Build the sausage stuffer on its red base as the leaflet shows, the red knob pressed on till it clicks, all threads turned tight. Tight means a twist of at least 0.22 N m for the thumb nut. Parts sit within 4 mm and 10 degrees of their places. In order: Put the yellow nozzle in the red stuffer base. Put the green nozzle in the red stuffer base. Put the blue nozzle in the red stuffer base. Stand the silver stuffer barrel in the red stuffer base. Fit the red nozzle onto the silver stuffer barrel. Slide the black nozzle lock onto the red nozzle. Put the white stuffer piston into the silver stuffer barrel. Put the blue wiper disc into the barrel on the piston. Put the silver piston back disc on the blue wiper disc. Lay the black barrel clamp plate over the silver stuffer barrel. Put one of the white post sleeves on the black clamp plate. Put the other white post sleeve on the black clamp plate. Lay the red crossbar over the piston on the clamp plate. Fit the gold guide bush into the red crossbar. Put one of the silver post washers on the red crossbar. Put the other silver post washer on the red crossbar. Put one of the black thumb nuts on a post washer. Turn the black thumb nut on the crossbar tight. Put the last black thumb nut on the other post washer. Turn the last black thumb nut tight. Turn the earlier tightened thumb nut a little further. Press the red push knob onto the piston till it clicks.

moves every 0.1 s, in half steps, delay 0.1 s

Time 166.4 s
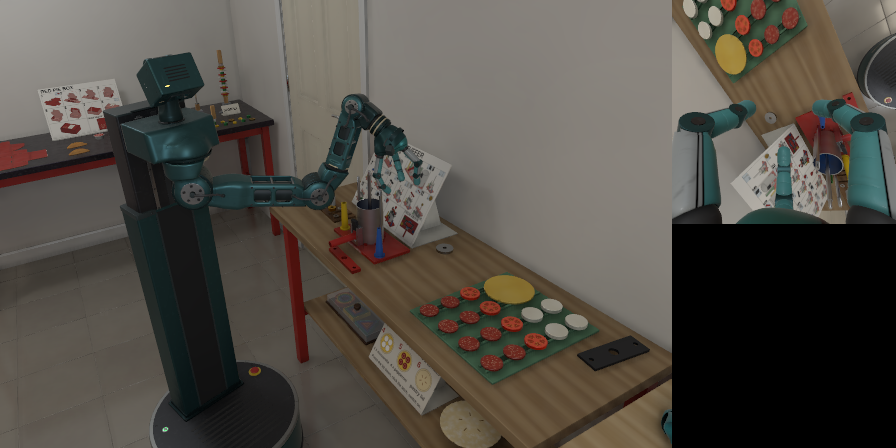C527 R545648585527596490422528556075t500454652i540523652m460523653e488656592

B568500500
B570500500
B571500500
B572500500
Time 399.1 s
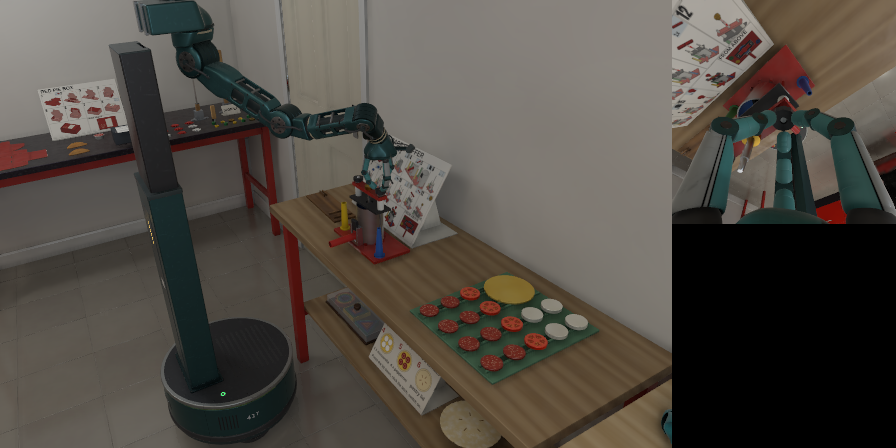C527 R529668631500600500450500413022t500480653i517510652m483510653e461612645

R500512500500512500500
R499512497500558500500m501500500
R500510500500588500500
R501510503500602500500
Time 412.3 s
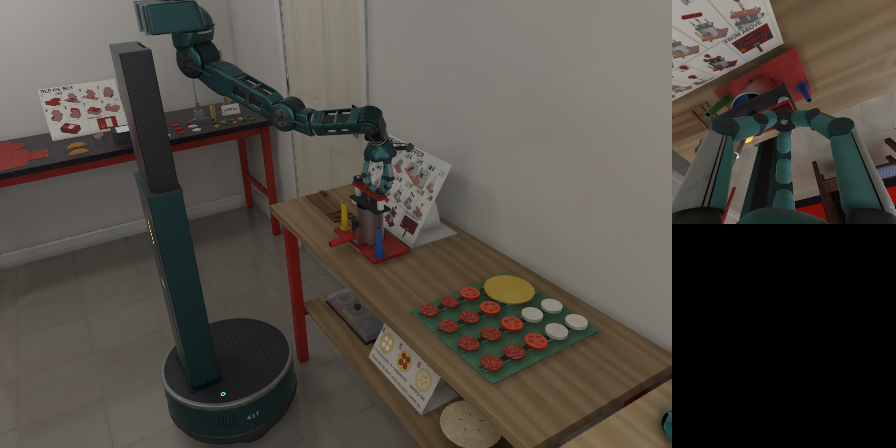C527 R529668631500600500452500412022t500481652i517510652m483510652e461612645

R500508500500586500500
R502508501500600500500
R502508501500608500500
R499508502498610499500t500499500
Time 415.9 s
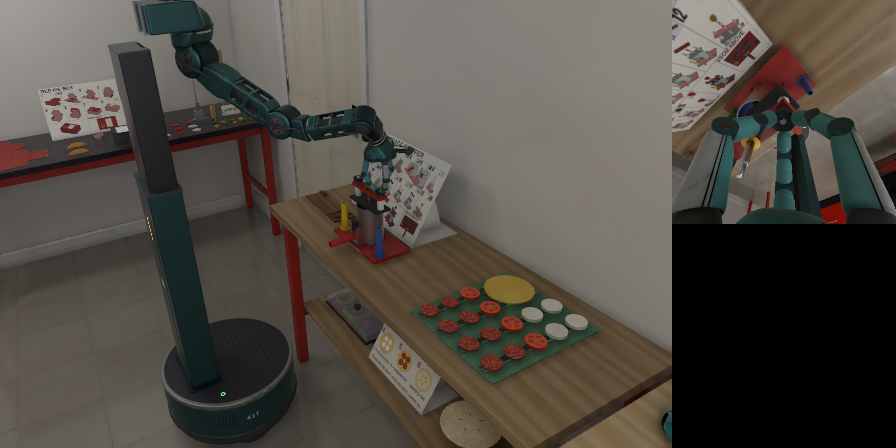C527 R529669631500600500413500451021t500481652i517510652m483510652e455623650

R499508502498610499500t500499501
R502506501498598499500i500500501
R502498501498556499500
R500492500498506499500
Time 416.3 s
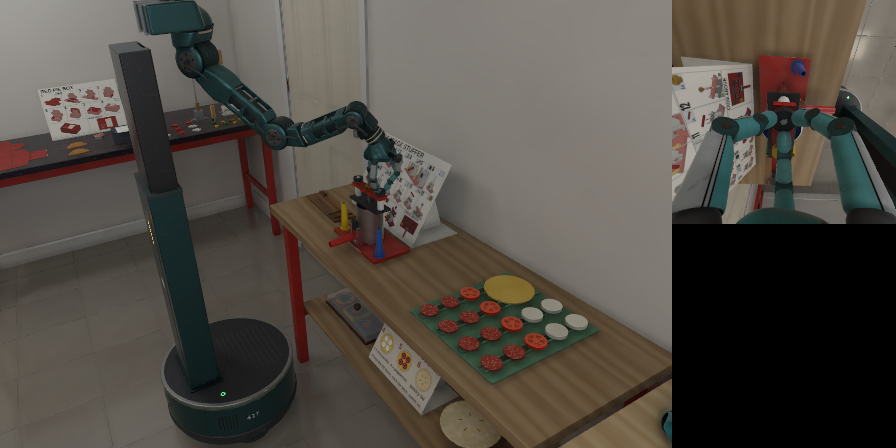C527 R529668631500600500401500512022t500481653i517510653m483510653e452630656

R500494500500450500500
R501496498500424500500
R501498498500450500500
R501498498501484498500
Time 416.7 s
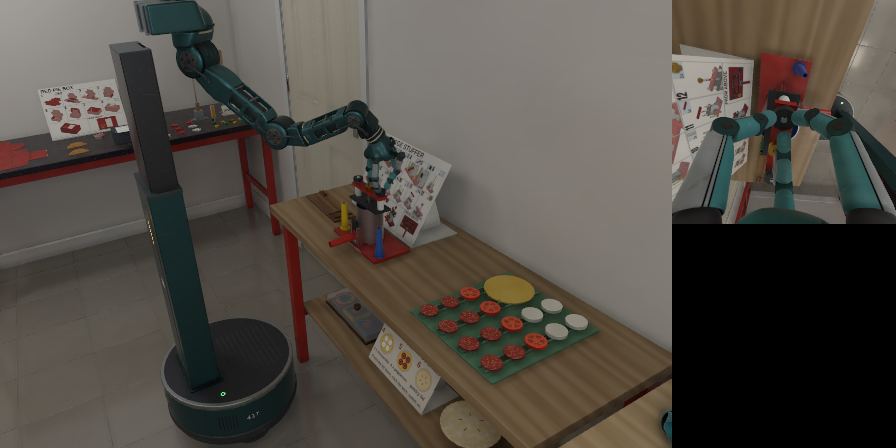C527 R529668631500600500403500476022t500481653i517510653m483510653e454627652

hold
R499500502500500500500
R499500502499486502500
R500500500499446502500
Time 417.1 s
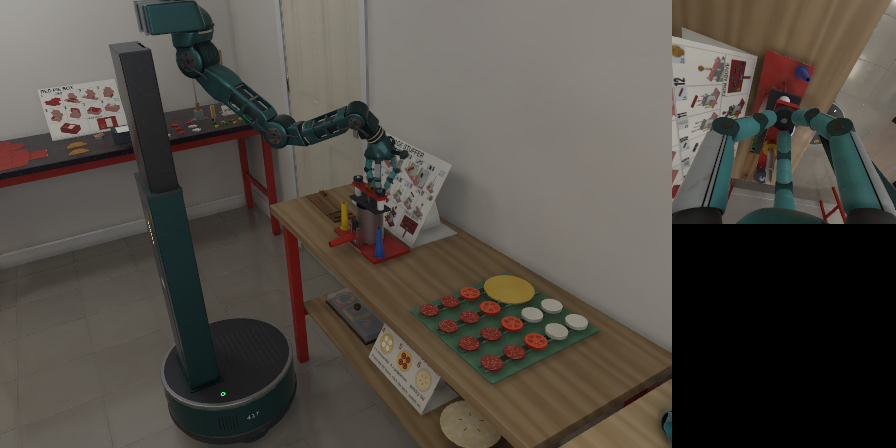C527 R529668632499600500405499469022t500481653i517510653m483510653e454626652

R501498498500412500500
R501498498501400498500
R500502500503408499500
R500508500502446501500
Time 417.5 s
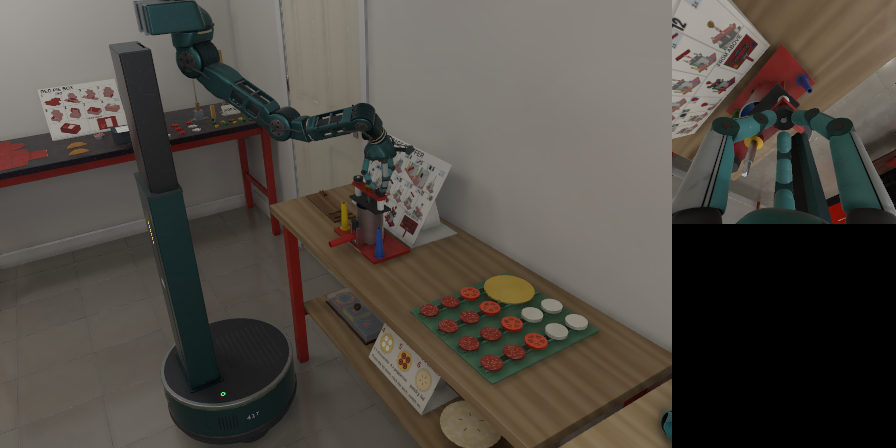C527 R529668631500600499440499420022t500481653i517510653m483510653e460613646

R500514500500492500500
R499510502500540500500
R499508502500578500500
R499510502500598500500t500500499i500500499
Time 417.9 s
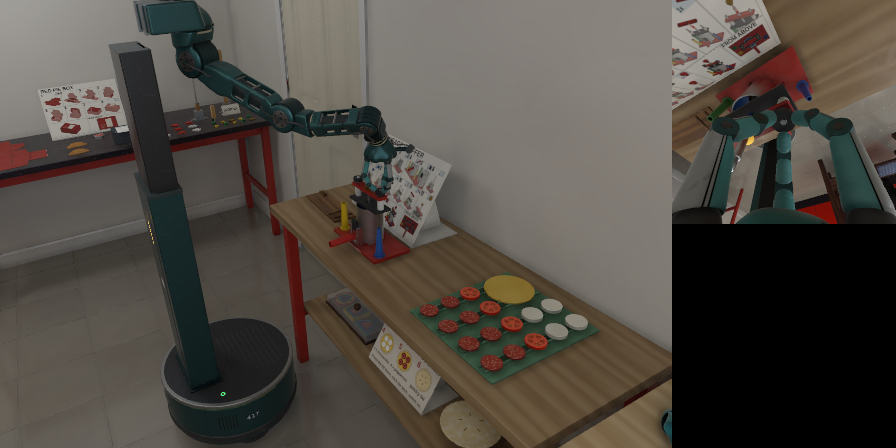C527 R529669631500600500435500424022t500480653i517510653m483510652e458618647

R500508500500606500500
R499508502500610500500
R501508503498608499500t500501500
R504500502498572499500t500499500
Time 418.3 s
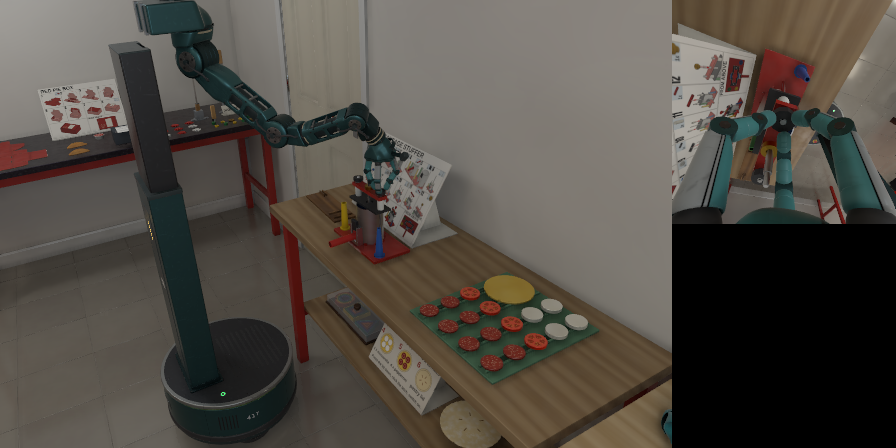C527 R529669631499600500400499502022t500480652i517510652m484510652e453629655

R502492501t500503499i495497498m505497498
R502492501498472499500t500506498i492496497m508495496
R500496500498422499500t500501501i500500501m499500500
R499498497500398500500
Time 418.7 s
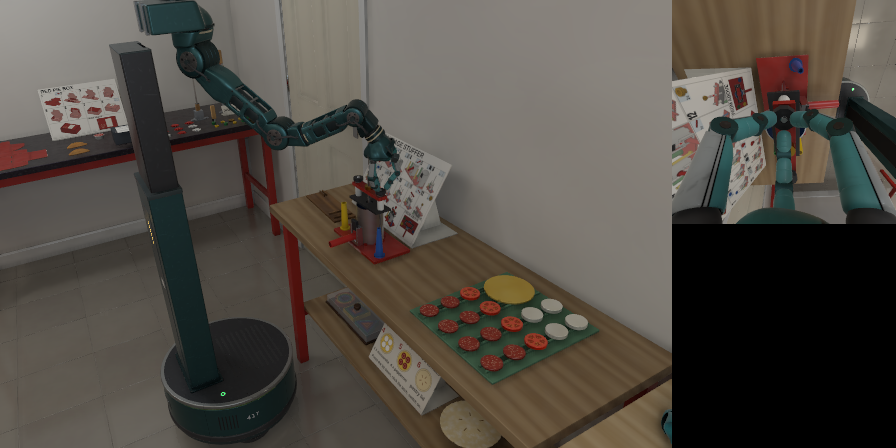C527 R529668632499600499401499485012t500484651i512507650m489507650e453628654

R499498497500392500500
R501498498502394501500
R503498499502398501500t500499500
R502504501503428499500
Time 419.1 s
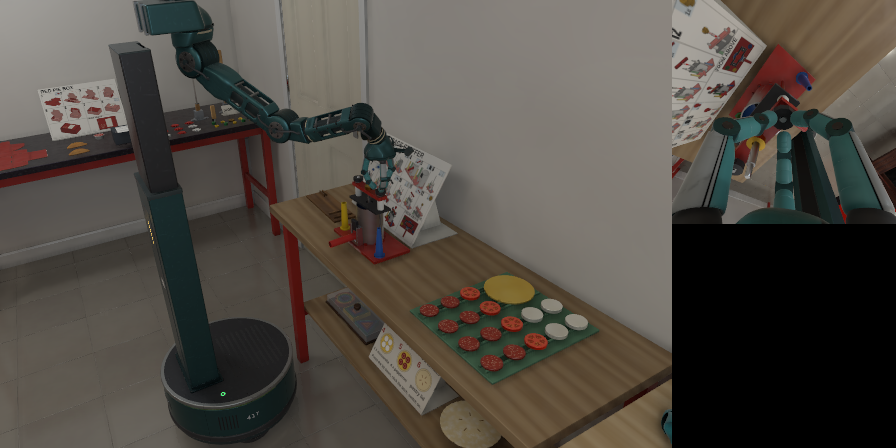C527 R529668631499600499442499419021t500481653i516509653m483510652e460614646

R500512500
R500512500500522500500
R499510502498566499500i501501500
R499510502500592500500
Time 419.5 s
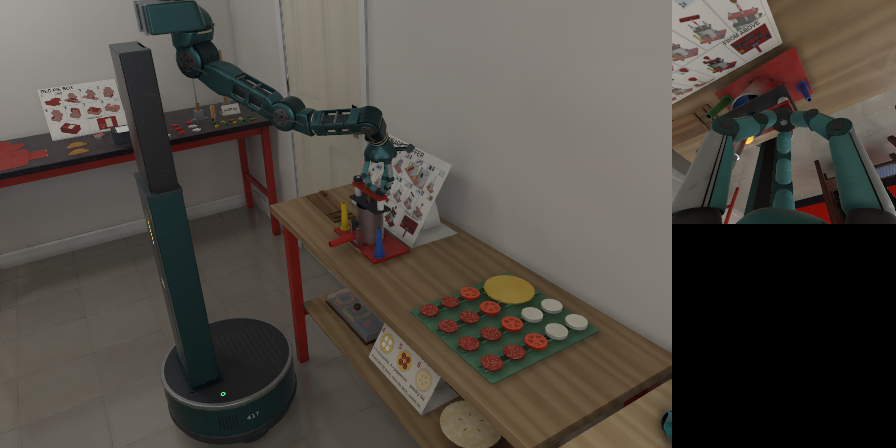C527 R529669631500600499434499425021t500480653i516509652m483510652e459617647

R499510502500604500500
R499510502500610500500i502501501
R499508502500610500500
R501504503498590499500m499500501
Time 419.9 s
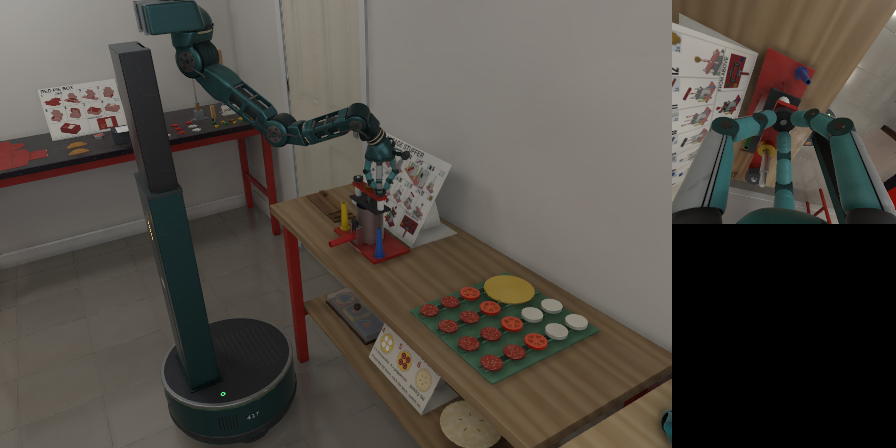C527 R529669631499600500400499494021t500480653i516509652m484509652e453628654

R501496503498548499500t500501499
R502492501499494497500
R501494498500440500500
R499496497500406500500i499500500
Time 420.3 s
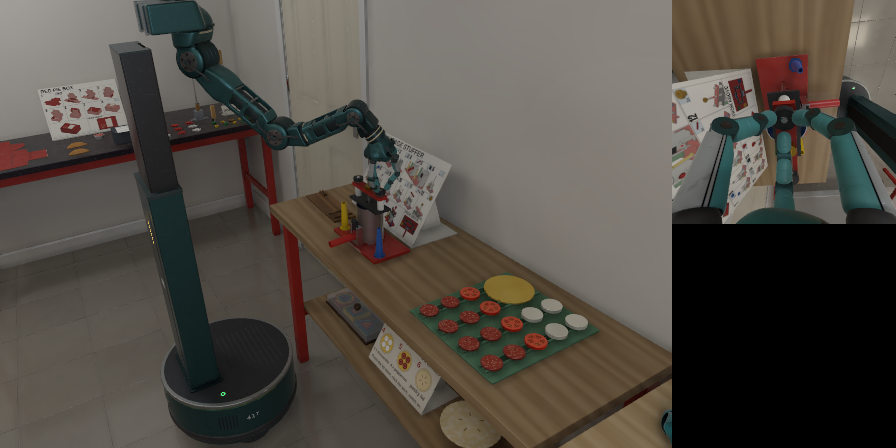C527 R529668632499600500400499493023t500481652i518510653m483510653e453628654

R499498497500394500500
R500500500500394500500t500499501
R503498499503394499500
R502502501503412499500
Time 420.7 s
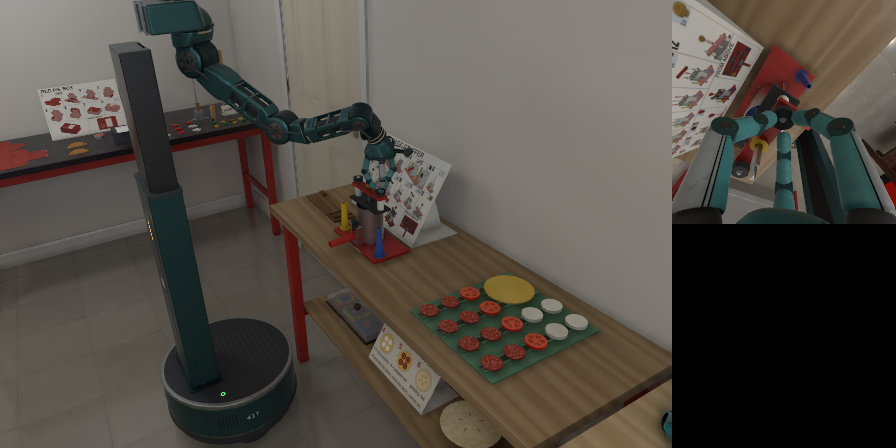C527 R529668631499600499436499423023t500480653i517510653m483510653e459616647

R500508500501454498500
R500514500500502500500
R498510499500550500500
R497510501500584500500
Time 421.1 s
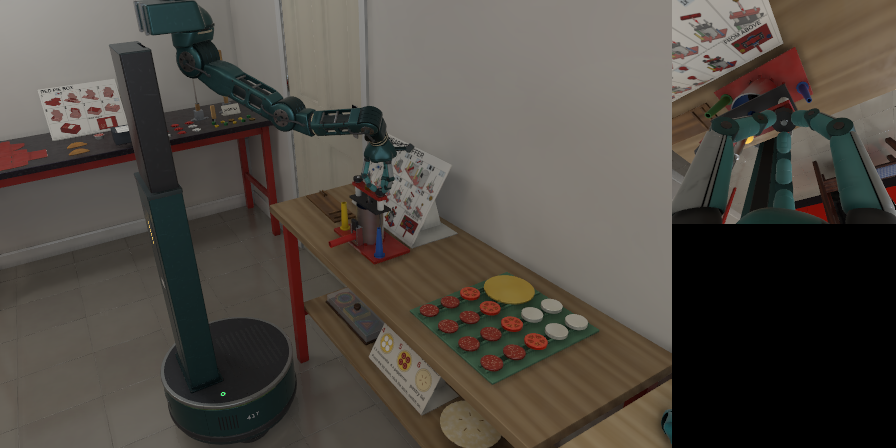C527 R529669631500600499445499416022t500480653i517510653m483510653e459615646

R499508502500602500500t500501499
R502508501500608500500
R502508501500610500500
R499506502498602499500t500501500m501500500
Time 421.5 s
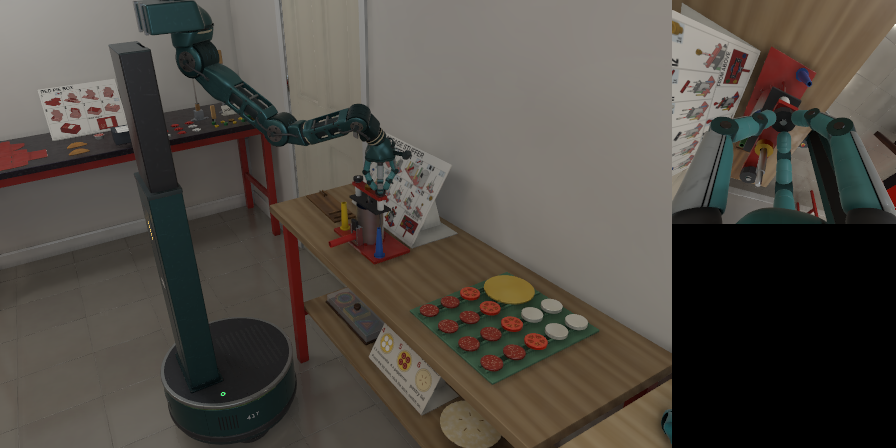C527 R529669631499600500403499476023t500480652i517510653m483510652e453628653

R501498503498564499500
R502492501498516499500
R502492501500460500500t500501500i500500499
R501496498500416500500
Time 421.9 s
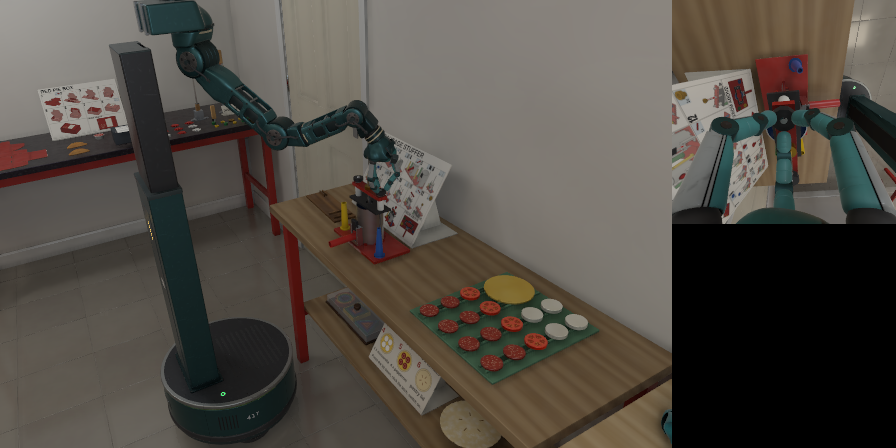C527 R529668632499600500400499500021t500481652i517510653m484510652e453629655

R499498497500398500500t500499500
R499498497500394500500t500499500
R501498498501394498500
R502500501503400499500i500500501
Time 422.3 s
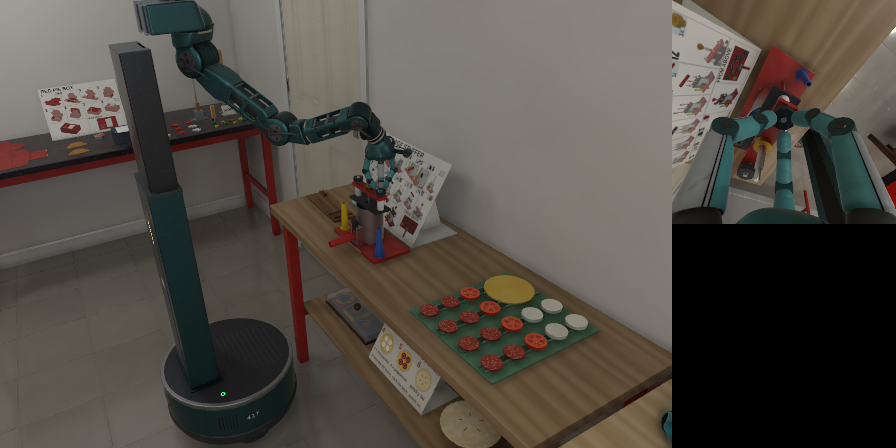C527 R529668631499600499423499436022t500480652i517510652m484509652e458619648

R502498501503436499500
hold
R497500501500498500500
hold
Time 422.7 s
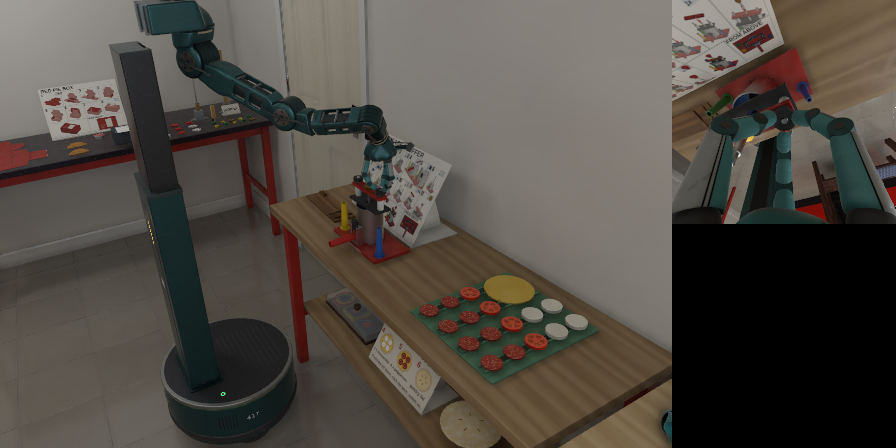C527 R529668632500600500453500412022t500480652i517510653m484509652e461611645

hold
hold
hold
R501502498
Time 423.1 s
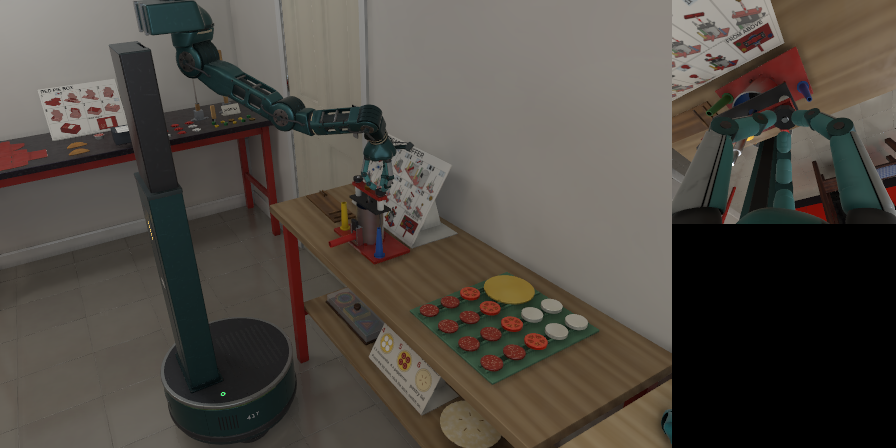C527 R529668632500600500453500412022t500480652i517510653m484509652e461611645

R503502499
hold
hold
hold
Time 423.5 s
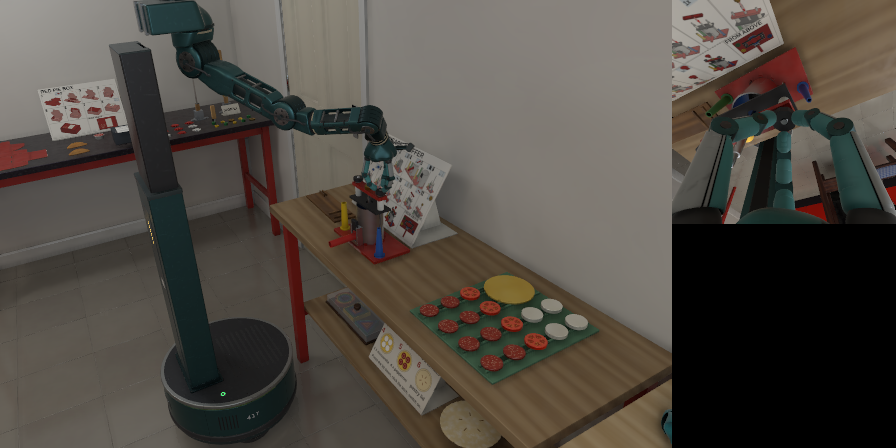C527 R529668632500600500452500412022t500480652i517510653m484509652e462610645

R500508500500498500500
R498514499500504500500
R498514499500538500500
R500512500500574500500m499501501
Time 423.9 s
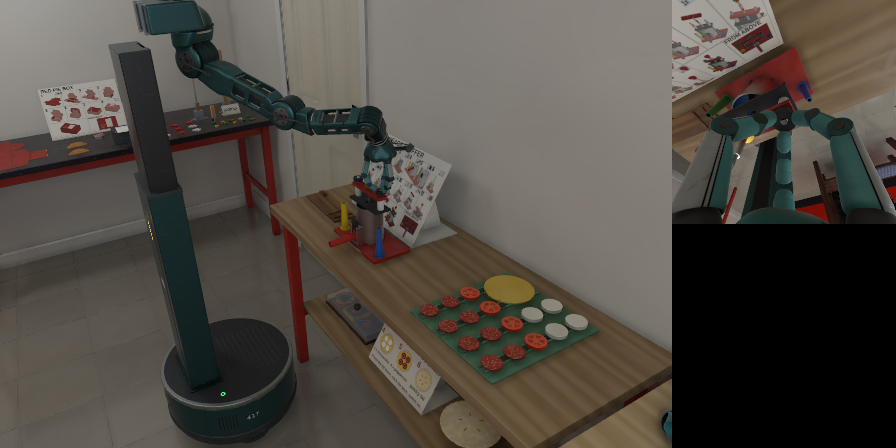C527 R529669631500600500437500423021t500480652i517510653m485508651e460614646

R501512503500594500500
R503512504500606500500m497502502
R503512504498608499500
R503510504498608499500m496502503
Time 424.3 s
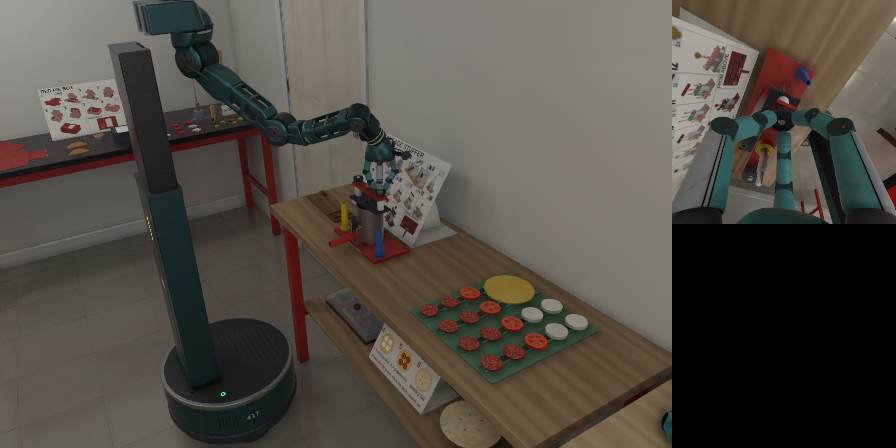C527 R529669631499600500402499480021t500481652i517510653m485509651e453627653

R504504505498576499500
R505496503498530499500
R504496502500476500500m496503503
R500498500500426500500m499500500
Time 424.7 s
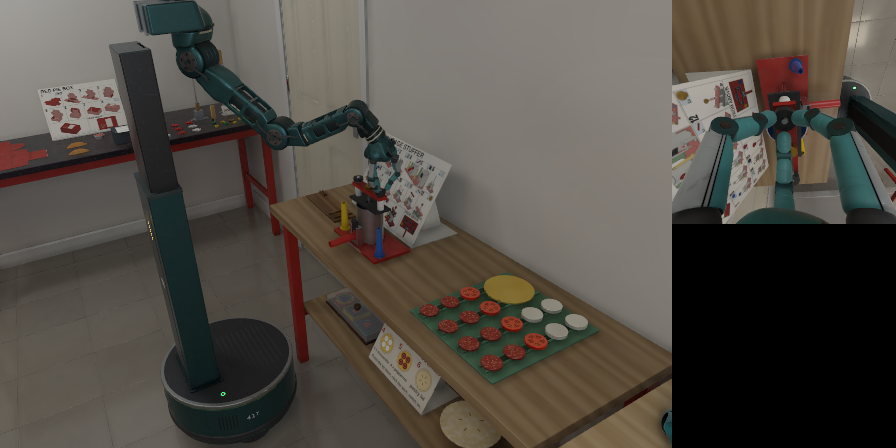C527 R529668632499600500400499496024t500480652i517510653m481511654e453629655

R498498499500398500500m501499499
R498496499500392500500
R500498500501396498500
R503500499503400499500
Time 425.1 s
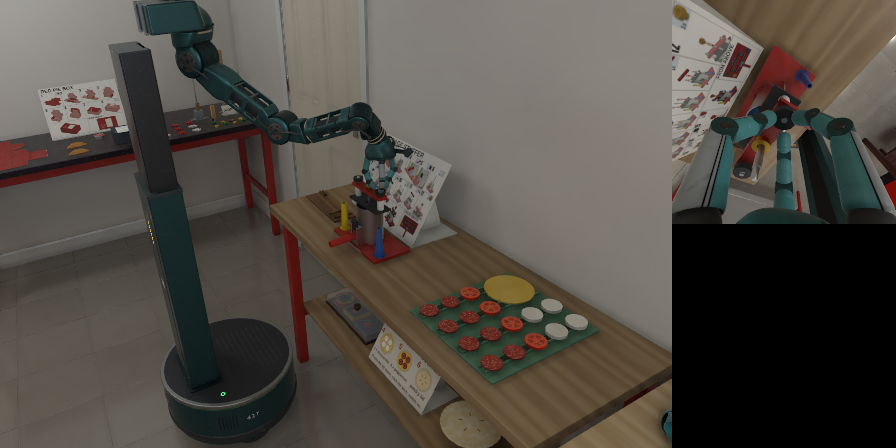C527 R529668632500600499433499426023t500480652i517510653m483510653e457620648

R503504499502424501500
R500510500500464500500
R498514499500514500500
R498510499500560500500m501500500
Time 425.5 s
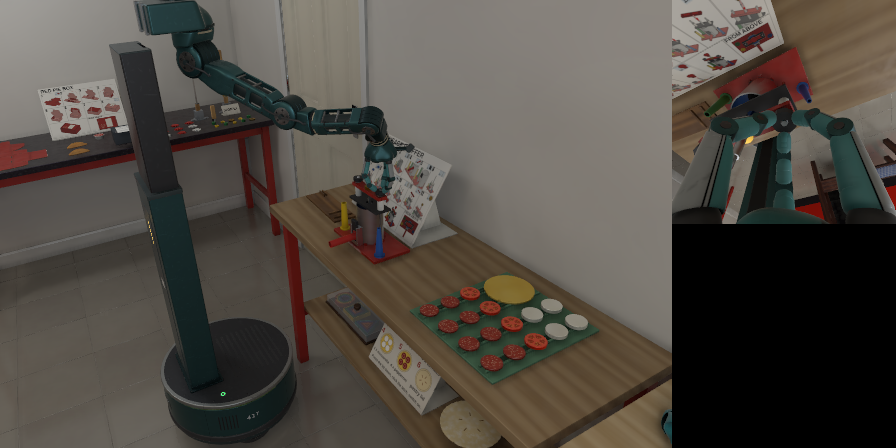C527 R529669631500600499443499418022t500480652i517510653m483510652e461611645

R500510500500588500500
R501510503500602500500i499500499
R501510503498608499500t500501500
R501508503498610499500
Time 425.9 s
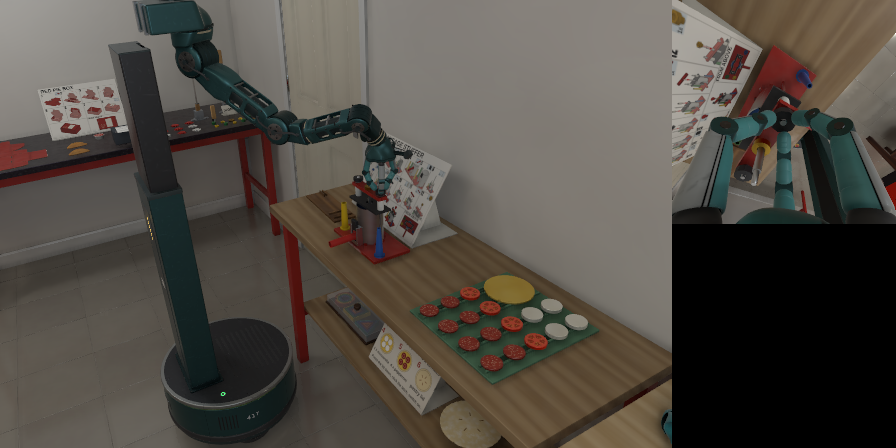C527 R529669631499600500402499479022t500480652i517510652m483510652e454626652

R502506501499598497500
R502498501499556497500
R502492501498506499500
R502494501499450502500
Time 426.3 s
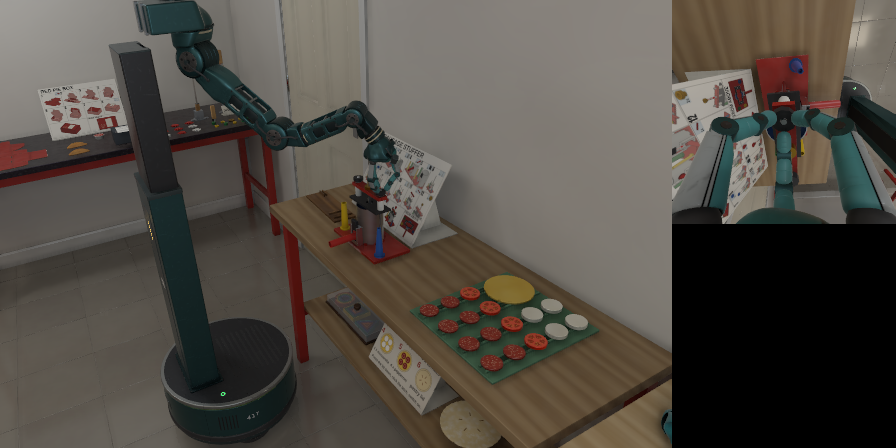C527 R529668632500600500400500510022t500481652i517510652m483510652e452630656

R501496498500410500500
R499498497501394498500
R501498498500394500500
R503498499500398500500
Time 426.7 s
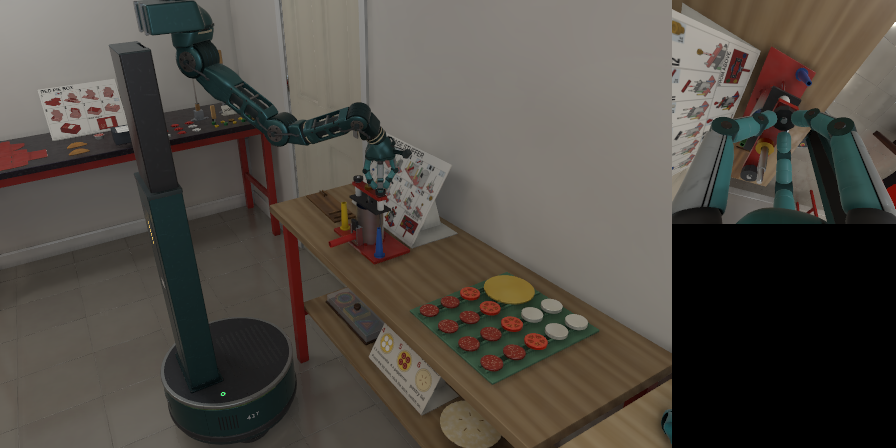C527 R529668631499600499426499433021t500481652i517510652m483510652e456621649

R502500501503408499500
R500508500503444499500
R498514499500488500500
R498514499500536500500
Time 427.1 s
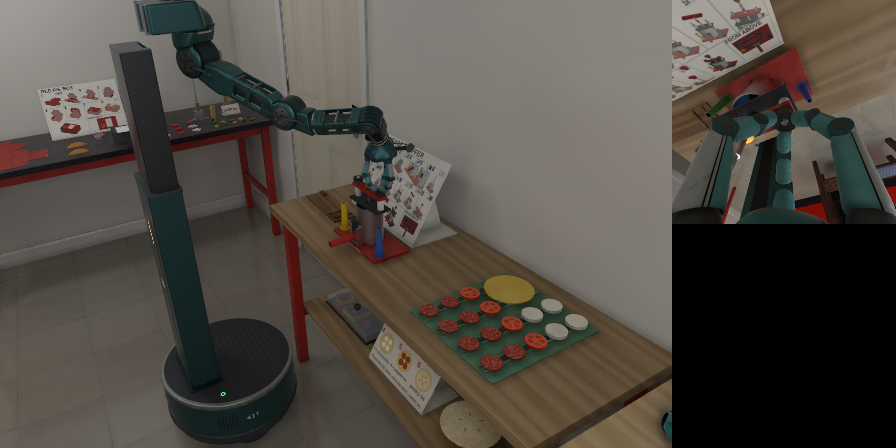C527 R529669631500600499449499414021t500481652i517510652m484509651e462610645

R501512498500576500500
R502512501500596500500
R503512504498606499500m497502502
R503512504498610499500t500499500
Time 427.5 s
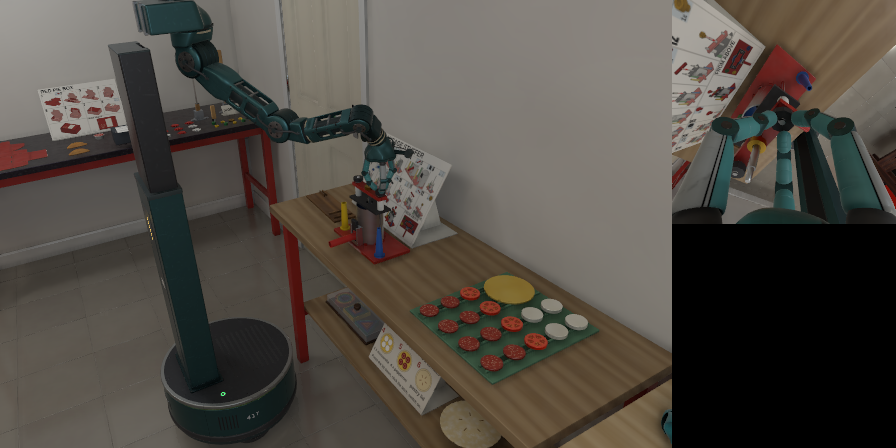C527 R529669631499600500408499460020t500481652i517510652m485509651e455625651

R503512504498608499500
R503506504499576497500m497502503
R504496502499534497500m496502503
R504494502498478499500
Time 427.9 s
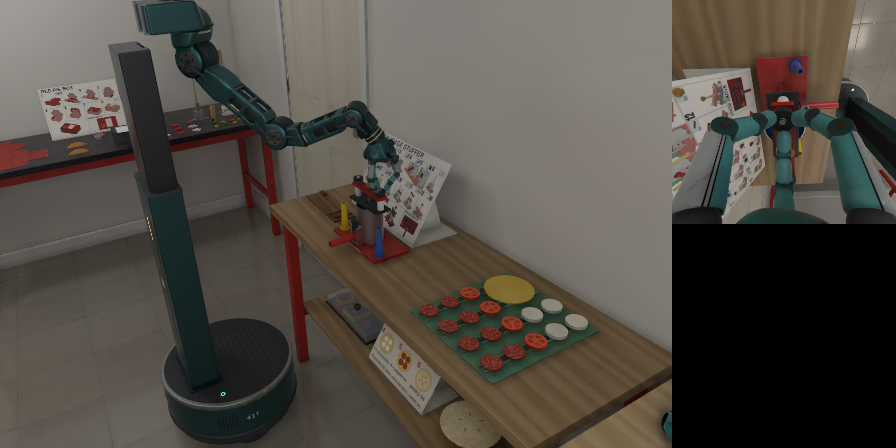C527 R529668631500600500401500513022t500480652i517510652m483510653e453630656

R502498501498426499500m498501501
R500498500500400500500m501500499
R499496497500394500500
R501498498501396498500
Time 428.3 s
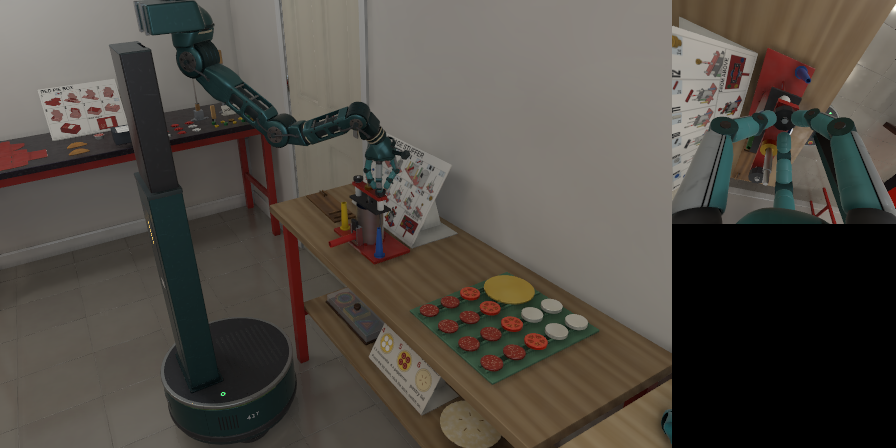C527 R529668631499600499420499440022t500480652i517510652m483510653e456623650

R503500499503400499500
R502504501502424501500
R500512500500464500500
R498514499500512500500
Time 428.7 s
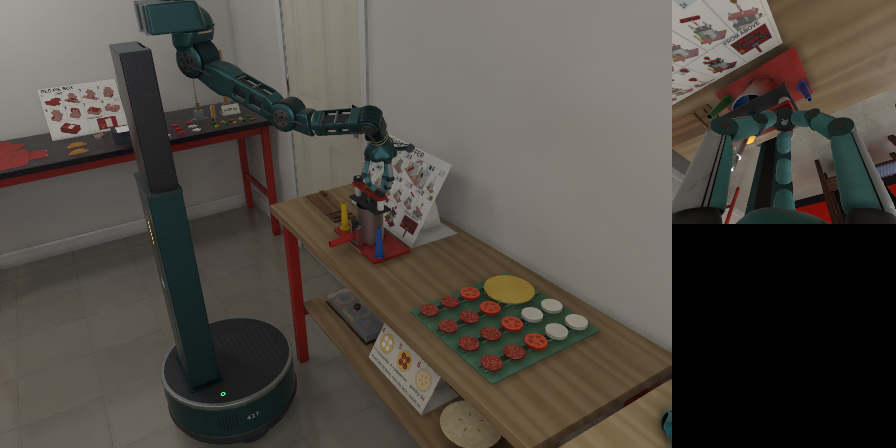C527 R529669632500600500453499412022t500480652i517510652m483510652e462610645

R498510499500558500500i500500501m501500500
R500510500500588500500
R502510501500602500500t500501500
R501510503500608500500
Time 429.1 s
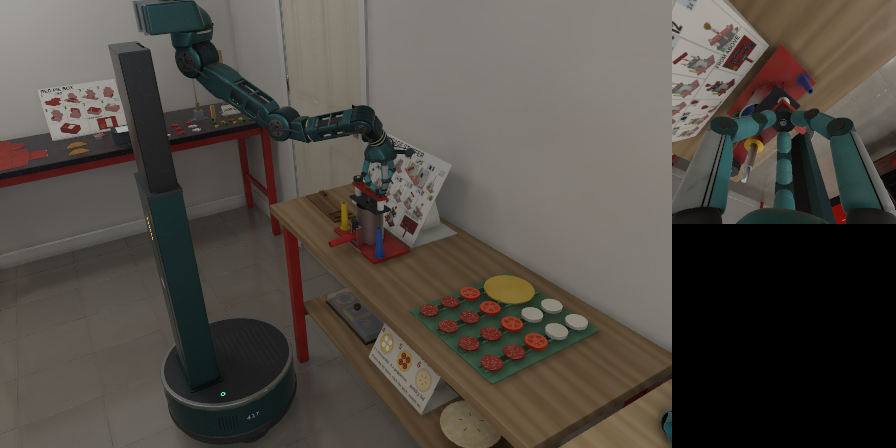C527 R529669631499600500413499451022t500480652i516509652m483510652e455623650

R501510503498610499500i501501501
R501506503498596499500
R501498503499556497500
R502492501498506499500
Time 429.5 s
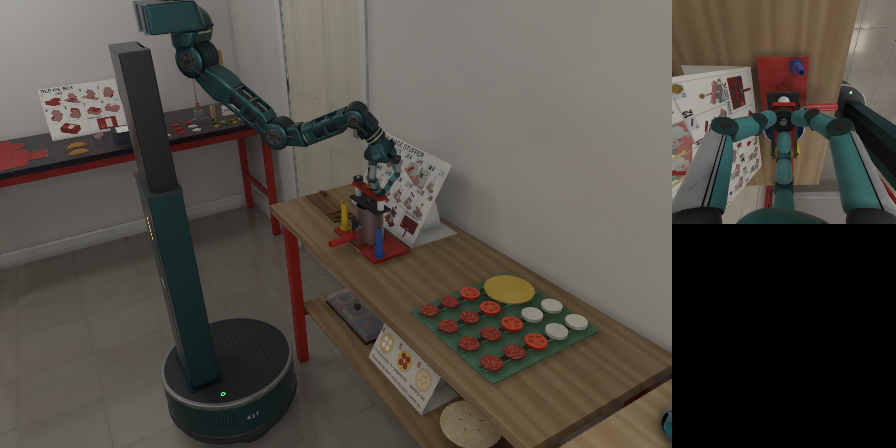C527 R529669632500600500401500512022t500481652i517510653m483510652e452630656

R500494500500450500500
R501496498500424500500
R501498498501450498500i500500499
R500498500501484498500
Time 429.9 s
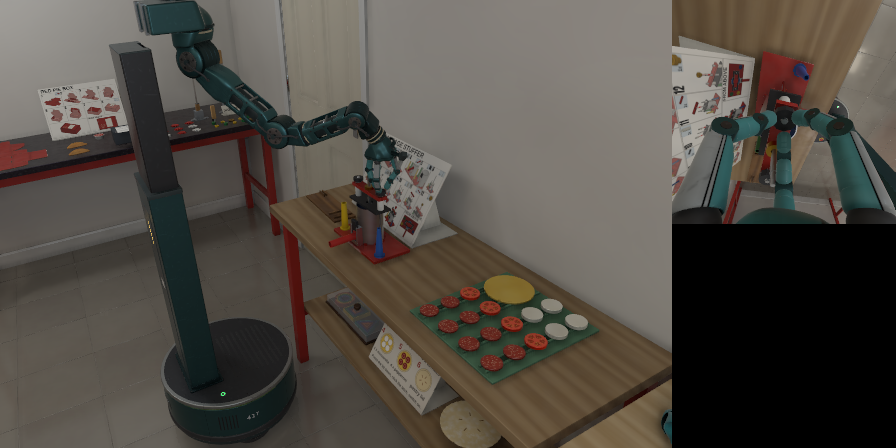C527 R529668631500600500403500474022t500481652i517510653m483510652e454627653

hold
hold
hold
hold
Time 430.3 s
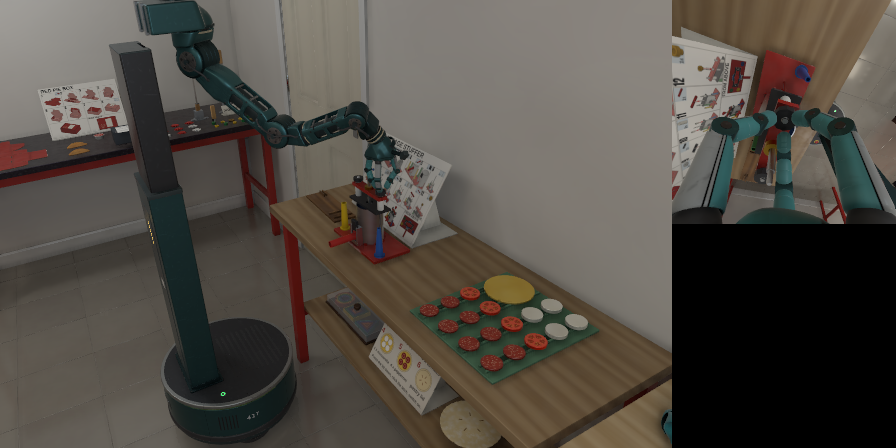C527 R529668632500600500404500474022t500481652i517510652m483510652e453627652

hold
R498500499
hold
hold
R500500500499454502500
